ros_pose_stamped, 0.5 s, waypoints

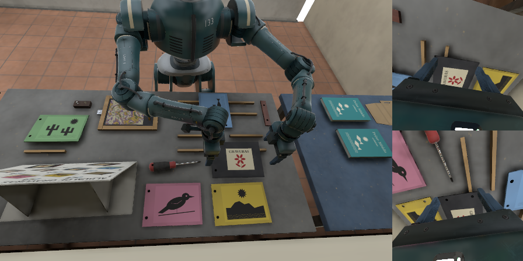R 523 1 942, 0 0 -100, -99 14 0, 90. L 556 243 944, 0 -2 -100, 99 -14 0, 90. Base. Camera 802 -139 1583, -50 15 -85, 18 98 7
right_pose: {position: {x: 0.5228, y: 0.0005, z: 0.9422}, orientation: {x: -0.655, y: 0.755, z: 0.000, w: 0.003}}
right_gripper: {position: 0.0900}
left_pose: {position: {x: 0.5560, y: 0.2426, z: 0.9442}, orientation: {x: 0.755, y: 0.655, z: -0.006, w: 0.005}}
left_gripper: {position: 0.0900}
base: {forward: 0.0000, left: 0.0000, turn_left: 0.000}

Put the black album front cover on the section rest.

right_pose: {position: {x: 0.5219, y: -0.0001, z: 0.9429}, orientation: {x: -0.655, y: 0.755, z: 0.000, w: 0.004}}
left_pose: {position: {x: 0.5553, y: 0.2421, z: 0.9450}, orientation: {x: 0.755, y: 0.655, z: -0.005, w: 0.005}}
base: {forward: 0.0026, left: 0.0026, turn_left: 0.001}
